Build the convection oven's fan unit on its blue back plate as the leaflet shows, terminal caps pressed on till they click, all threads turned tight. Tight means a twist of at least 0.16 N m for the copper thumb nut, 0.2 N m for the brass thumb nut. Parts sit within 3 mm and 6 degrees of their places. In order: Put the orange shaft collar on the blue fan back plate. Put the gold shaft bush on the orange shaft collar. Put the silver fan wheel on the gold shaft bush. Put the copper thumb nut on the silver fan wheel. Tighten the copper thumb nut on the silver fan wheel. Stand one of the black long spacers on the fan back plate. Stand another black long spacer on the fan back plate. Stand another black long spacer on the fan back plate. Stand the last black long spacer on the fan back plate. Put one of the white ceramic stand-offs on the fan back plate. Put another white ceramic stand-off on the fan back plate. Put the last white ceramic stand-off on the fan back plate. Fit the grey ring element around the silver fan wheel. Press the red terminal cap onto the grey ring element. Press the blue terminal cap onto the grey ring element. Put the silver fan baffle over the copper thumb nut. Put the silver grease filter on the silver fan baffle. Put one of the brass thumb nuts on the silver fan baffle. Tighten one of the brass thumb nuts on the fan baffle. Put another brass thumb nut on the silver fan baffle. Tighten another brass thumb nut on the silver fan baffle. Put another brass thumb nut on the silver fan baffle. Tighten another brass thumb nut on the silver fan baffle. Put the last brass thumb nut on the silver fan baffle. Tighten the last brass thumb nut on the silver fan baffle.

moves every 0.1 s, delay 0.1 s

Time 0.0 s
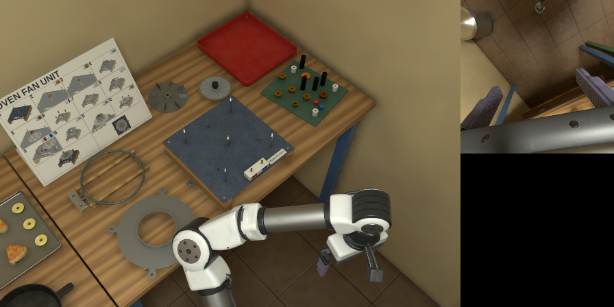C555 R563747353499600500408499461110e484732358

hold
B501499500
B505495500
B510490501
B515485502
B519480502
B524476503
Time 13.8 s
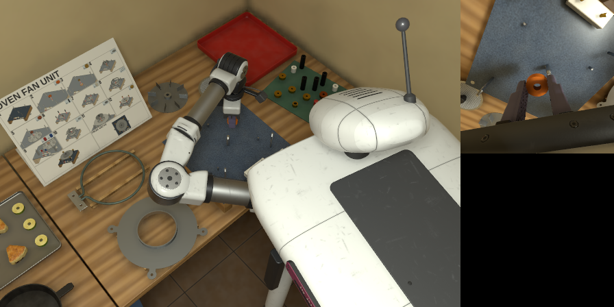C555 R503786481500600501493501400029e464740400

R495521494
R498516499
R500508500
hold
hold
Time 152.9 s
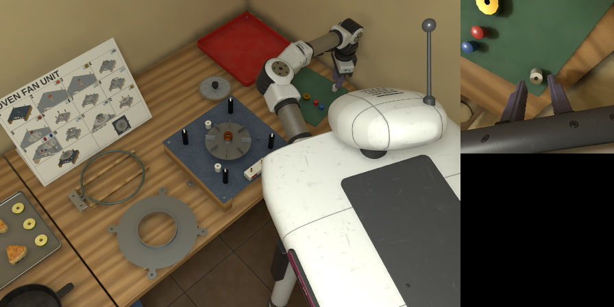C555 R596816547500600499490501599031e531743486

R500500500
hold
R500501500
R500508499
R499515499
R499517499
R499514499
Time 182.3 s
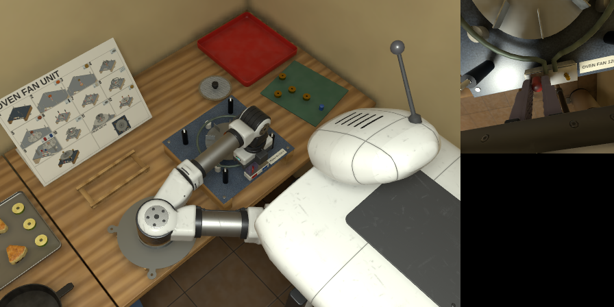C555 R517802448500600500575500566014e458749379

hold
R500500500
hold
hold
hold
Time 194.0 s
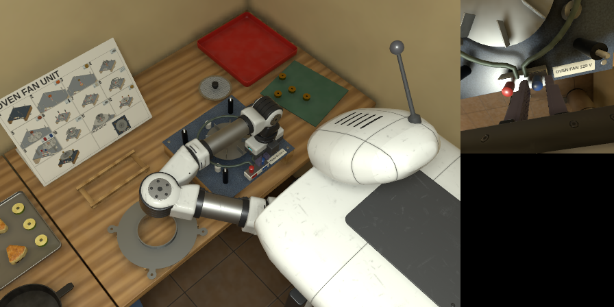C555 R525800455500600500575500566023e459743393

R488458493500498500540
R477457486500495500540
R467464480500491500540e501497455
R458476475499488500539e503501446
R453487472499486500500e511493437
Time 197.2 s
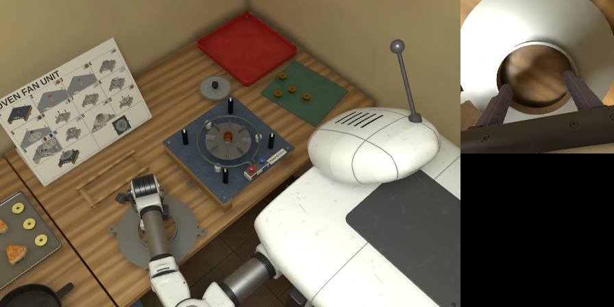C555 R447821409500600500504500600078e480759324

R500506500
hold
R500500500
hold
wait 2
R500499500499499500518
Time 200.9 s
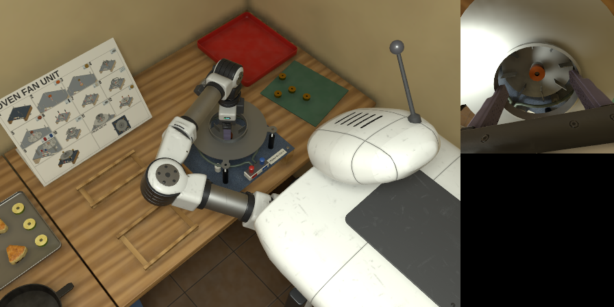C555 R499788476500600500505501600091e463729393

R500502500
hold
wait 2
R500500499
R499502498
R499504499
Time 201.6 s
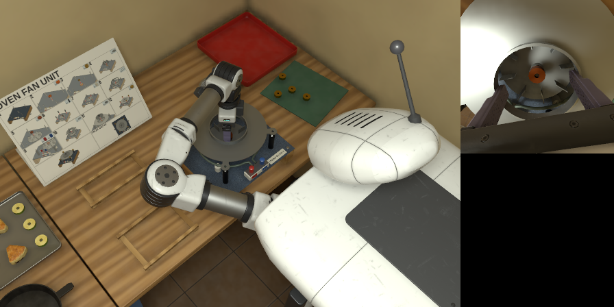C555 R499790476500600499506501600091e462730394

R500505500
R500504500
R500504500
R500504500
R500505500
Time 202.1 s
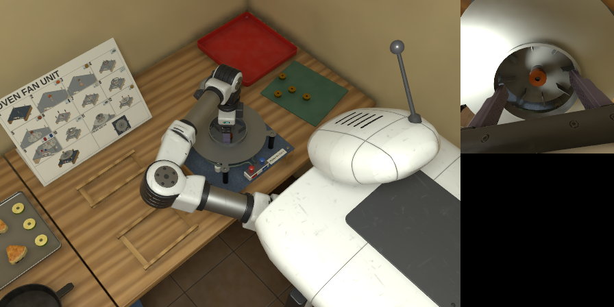C555 R499792476500600499506501600091e462731393

R500505499
R500504499
R500504500
R500504500
R500503500
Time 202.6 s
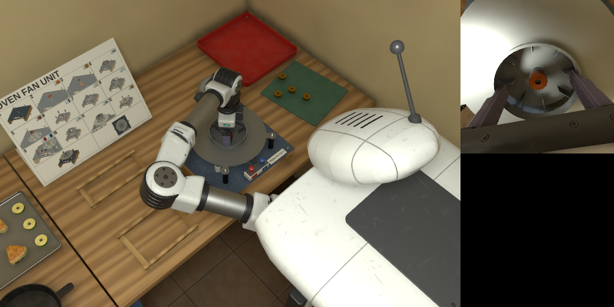C555 R499795476500600499506501600091e462732394

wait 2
R500500500501500500500
R500500500501500500490
R500500500501500500490
R500500500500500500490
R500500500500500500493
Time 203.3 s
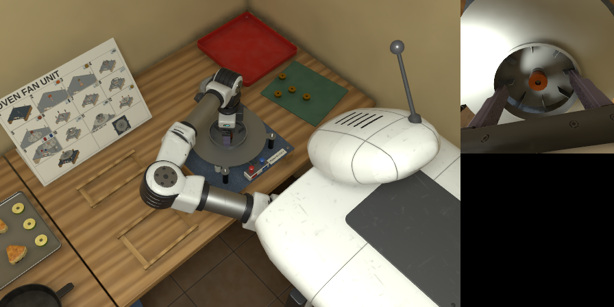C555 R499796476500600499506501600091e462732394

hold
hold
hold
hold
hold
R500492502501500500460
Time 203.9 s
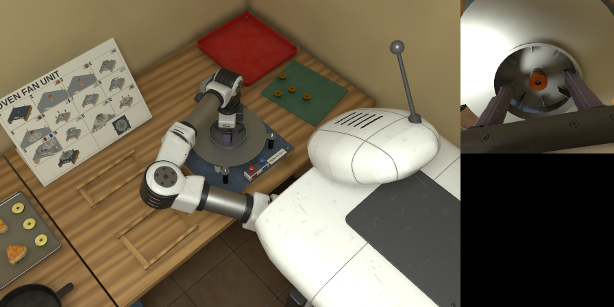C555 R499796476500600499506501600077e462732394

R499484506500500500460
R497477519500501500471
R496478533500502500500
R494485545500504500500
R492494551500506500500e509506545
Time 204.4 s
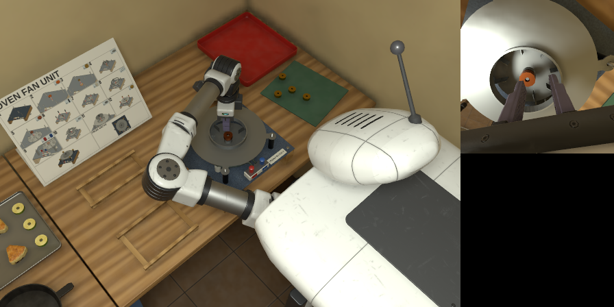C555 R498788483500600500507500600035e463729399

R492502554500508500500e510512547
R492507554500508500500
R492511554501509500500
R492513553501509501500
R492516553501508501500
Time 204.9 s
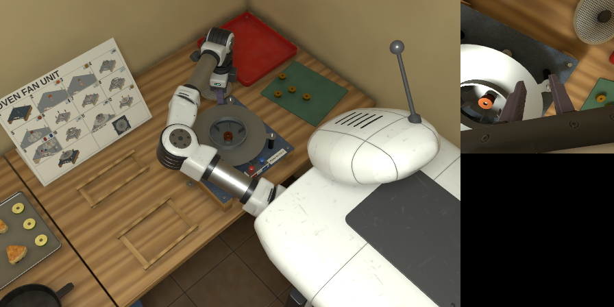C555 R494788510501600499520501598035e469734423

R492518552500508501500
R492521551500508500500
R492524550501509500500
R492528548501507501500
R493530544501506501500
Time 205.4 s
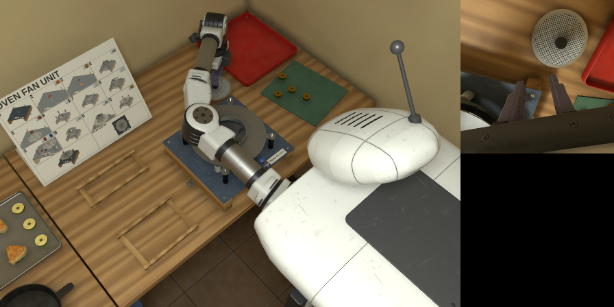C555 R491796534501600499533501594035e483743447

R495531531
R497530516
R498523506
R499515502
R500508501
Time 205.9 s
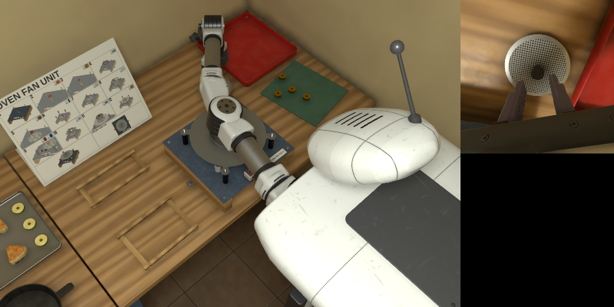C555 R488811550500600500539500592035e496753460

hold
hold
hold
hold
R499506500
R499512500
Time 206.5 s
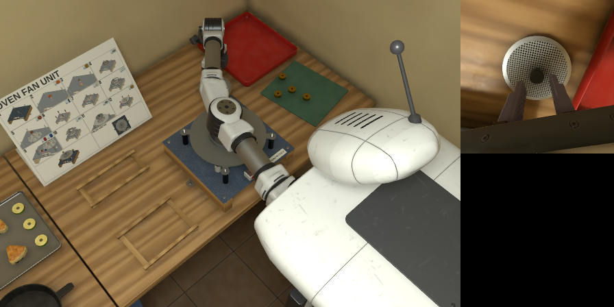C555 R488813550500600500539500592035e496754460

R499516500
R499516500
R500515500
R500511500
hold
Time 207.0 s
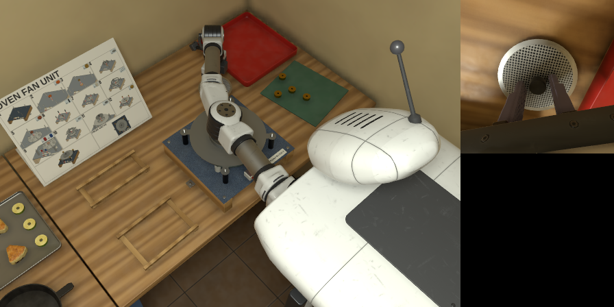C555 R488820550500600500539500592035e496757460

R500502500
R500500500500500500465
hold
hold
hold
hold
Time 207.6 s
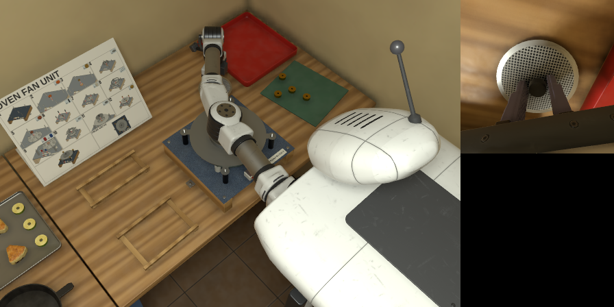C555 R488822550500600500539500592023e496758460

hold
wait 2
R501491500
R501480500
R501464497
R501453492
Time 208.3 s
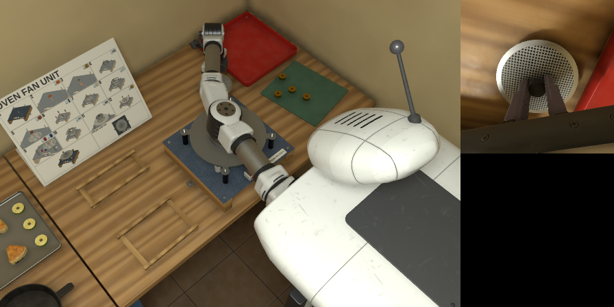C555 R488816550500600500539500592022e496756460

R501448484
R503448476
R505452468
R506457462
R506463456
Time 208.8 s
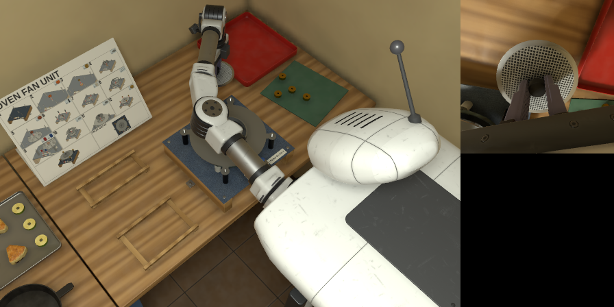C555 R490792539500600500539500592022e487742450

R507467452
R507473449
R508478447
R508483445
R509487443e481489452
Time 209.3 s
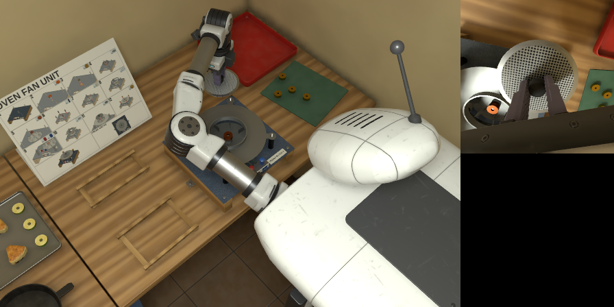C555 R493777513499600500539500592022e473730428

R509492442e482494451
R509496443
R508503444
R508510448
R506518462
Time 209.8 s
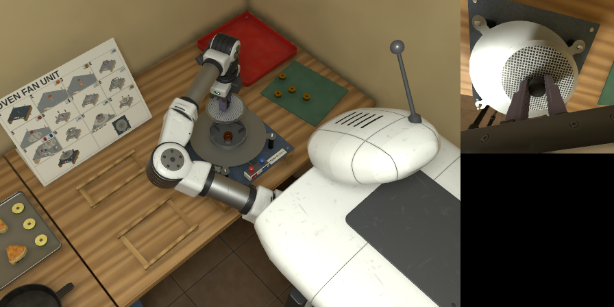C555 R497775487499600500539500592022e465726403

R504524478
R502523491
R501517498
R500508500
R500502500501501500500
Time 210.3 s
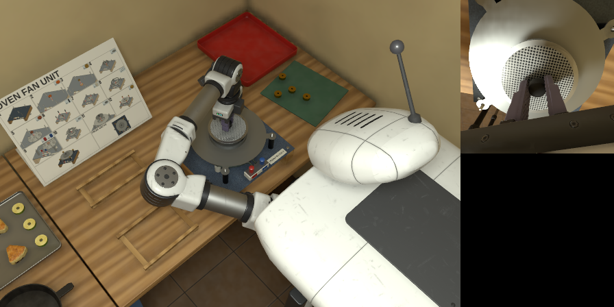C555 R499785476500600499539501592022e462730394

R500500500
hold
R500500500499500500500
R499501499497500501500
R499503499496500502500
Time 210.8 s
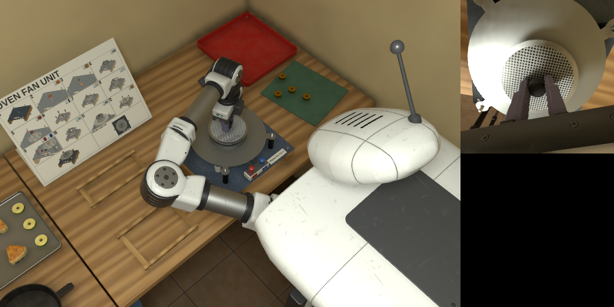C555 R499786476500600499540501592022e462730393

R500504499497500502500
R500504500
R500503501
R501502502
R501501502501500499500
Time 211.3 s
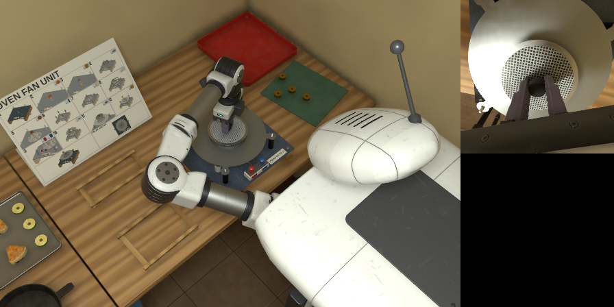C555 R499788476498600496540505592022e463730396

R500501501503500499500
R499502499503500499500
R500503498503500499500
R500504499
R500504500
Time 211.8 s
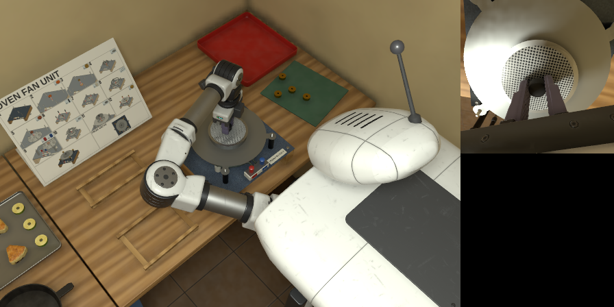C555 R499789476499600500540500592022e462731394

hold
R500501500
hold
hold
R500501500500500500510
R500501500500500500509
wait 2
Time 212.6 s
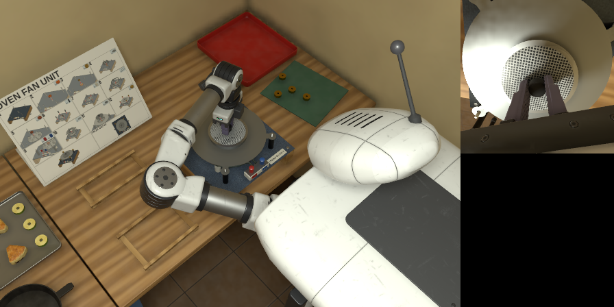C555 R499789476499600500540501592026e462732394

hold
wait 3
R500492500
R501483502500500500507
R508478511500499500500
R516479522e507492526
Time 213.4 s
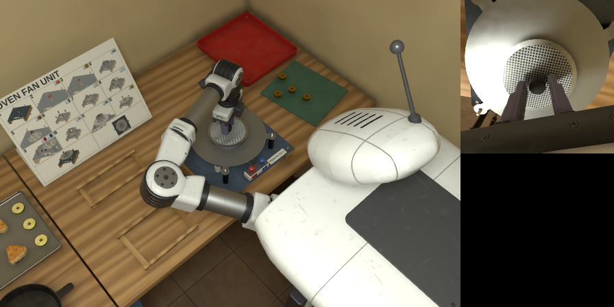C555 R499788476500600500540500592031e462730394

R524487533500496500500
R528496541500493500500
R531504544500491500500e515499551
R531509544500489500500e514514553
R531514543500488499500e516518551
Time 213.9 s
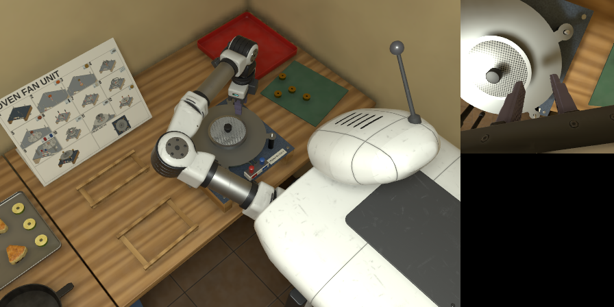C555 R511781493499600499532501595038e468727414

R530516543500488499500e520514547
R530517543501488500500
R530519542501489501500
R529521541501489501500
R528523540501488500500
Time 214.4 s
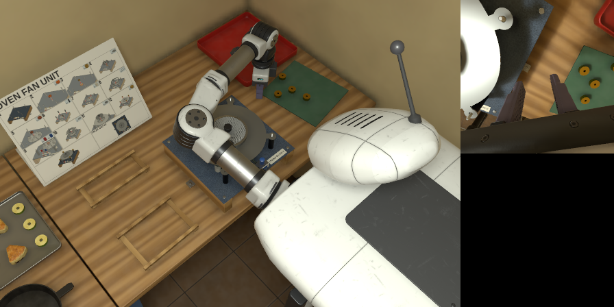C555 R526789515500600499511501599038e479733438

R527526539501488500500
R526529538501489500500
R524533535500491500500
R520536530500493500500
R513534519501496500500
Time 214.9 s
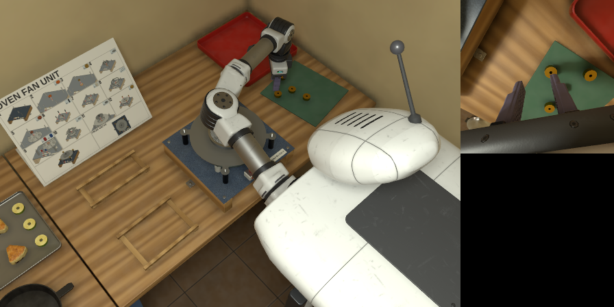C555 R540803534500600499492501600038e495741457

R506529509
R500521503
R499514501
R499508500
R500503500
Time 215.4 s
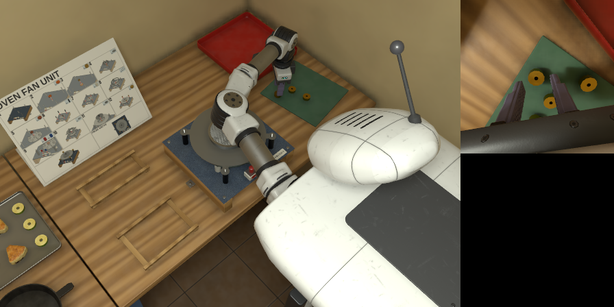C555 R544815540500600500488500599038e500748461

hold
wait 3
R499499500
hold
hold
hold
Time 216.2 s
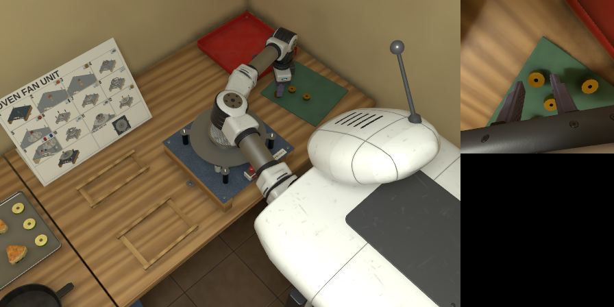C555 R544816540500600500488500599038e500749461

R501507499
R501514499
R501517499
R500513499
R500507499
R500503500
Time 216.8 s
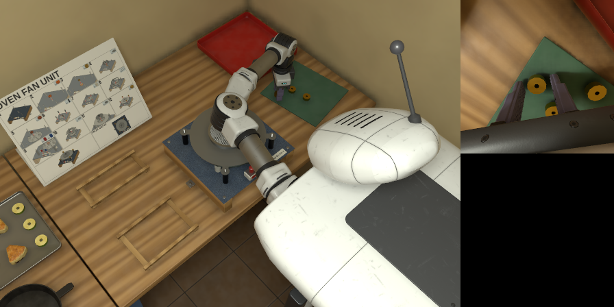C555 R544822539500600500488500599038e499751462

hold
R500500500500500500461
hold
hold
hold
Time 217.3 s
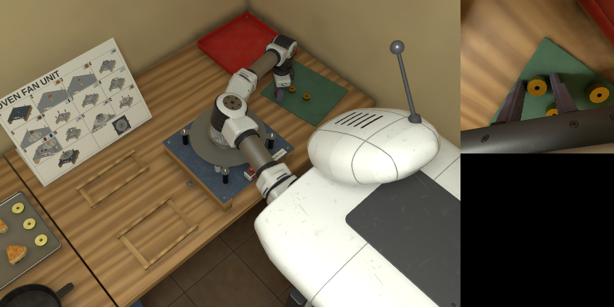C555 R544823539500600500488500599036e499751462

hold
hold
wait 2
R500490500
R498479499
R492466494500499500500
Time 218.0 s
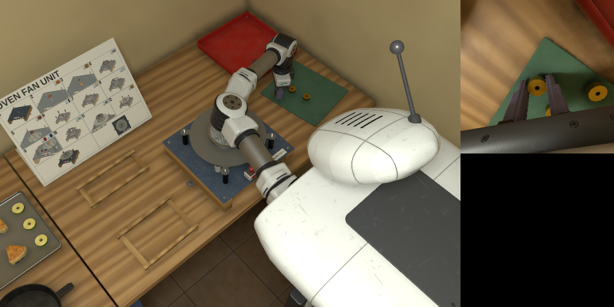C555 R544820539500600500488500599026e499751461

R485458488500497500500
R475456481500493500500
R468460475499489499500
R462465470499486499500e468481467
R460469469499483500500
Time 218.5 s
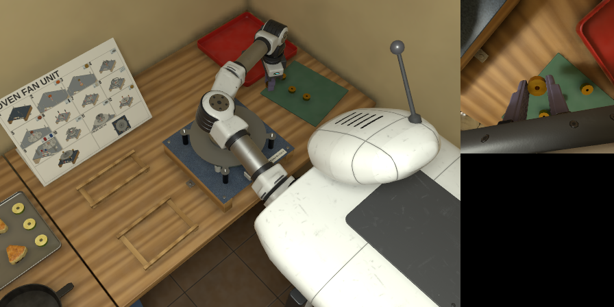C555 R532800531500600500477500597026e491740453

R458473467500482500500
R457476467500482500500
R456479466499481500500
R456481466499481500500
R456483465499482500500
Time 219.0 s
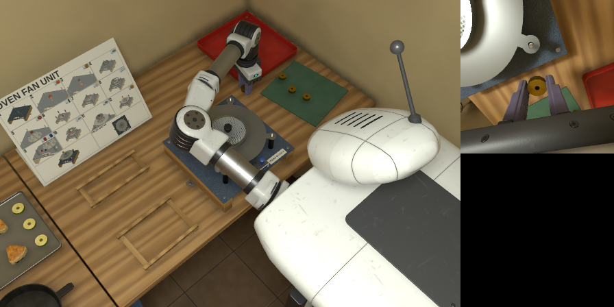C555 R511788514500600500447500585026e476730433

R455484464500482500500
R454486464500482500500e484492455
R454488464500482500500e487494456
R454491465499482500500e490495457
R454493464499483500500
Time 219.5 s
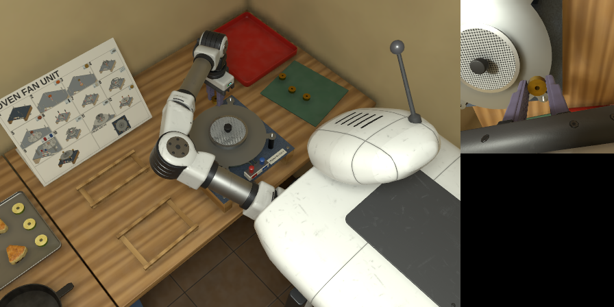C555 R488781495500600500423500564026e467725409

R454497464500486500500
R457502466500489500500
R467512474
R479520484499498500500
R490521493
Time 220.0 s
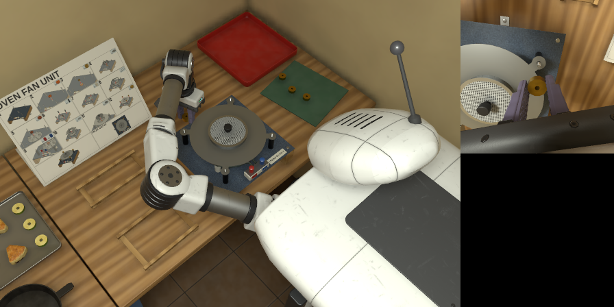C555 R468781480501600500412500548026e464724389

R497516498
R500508500
R501503500
hold
hold
hold
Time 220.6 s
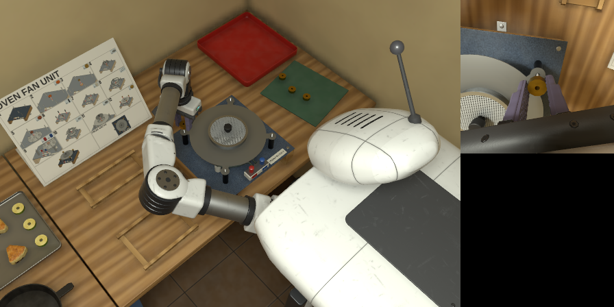C555 R466788478500600499412501548026e463727388

R499502500
R499504500
R499505500
R500505500
R500504500
R500504500
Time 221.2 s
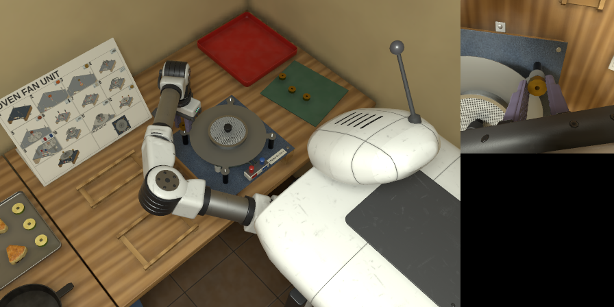C555 R466790478500600499412501548026e463728388

R500504500
R500505500
R500505500
R500505500
R500503500500499501500
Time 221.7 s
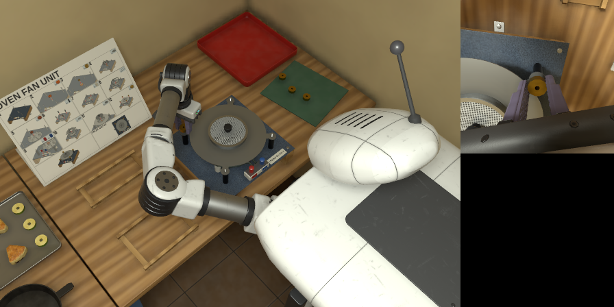C555 R466792478501600499412501548026e462729388

hold
hold
R500502500500525500500e496511499
R500502500500550500500
R500502500500563500500
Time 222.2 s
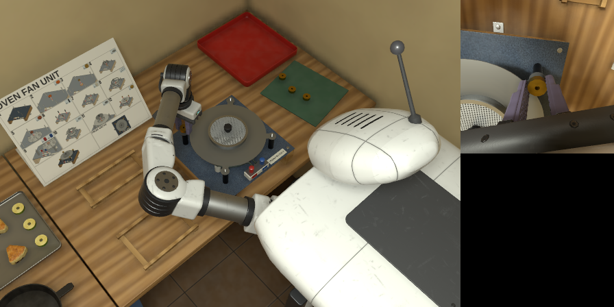C555 R466792478500600500418500557026e462730388

R500501500500564500500
R500501499500565500500
R500501499500565500500
R500501499500564500500
R500501499500564500500e496517501
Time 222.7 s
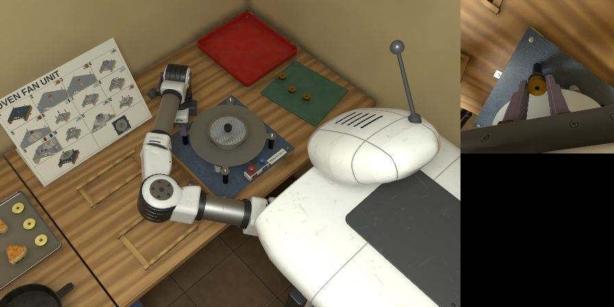C555 R466792478500600500503500600026e460738388

R500501499500565500500
R500501499500565500500
R500501499500564500500
R500501499500564500500
R500500499500565500500
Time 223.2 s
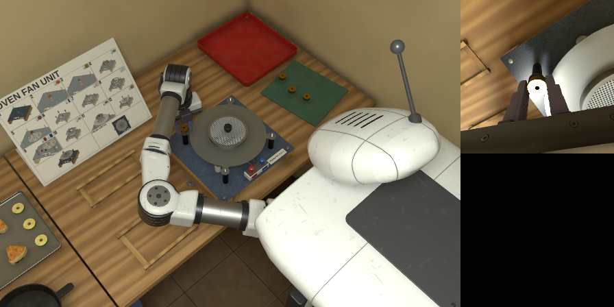C555 R466792478500600500595500530026e458744388

R500500499500565500500
R500500499500564500500
R500500499500564500500
R500500499500564500500e500500500
R500500499500564500500e501494500
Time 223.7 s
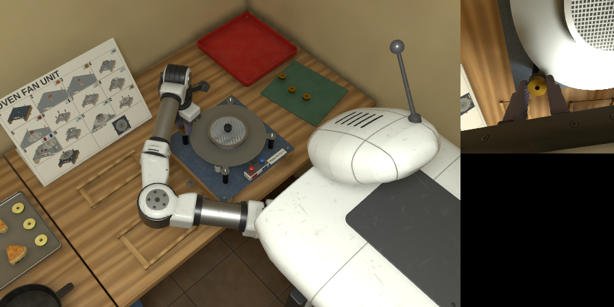C555 R466793478500600500568500427026e457748389

R500500499500564500500
R500499499500564500500
R500499499500564500500
R500499499500564500500e500497498
R500499499500564500500e501492498
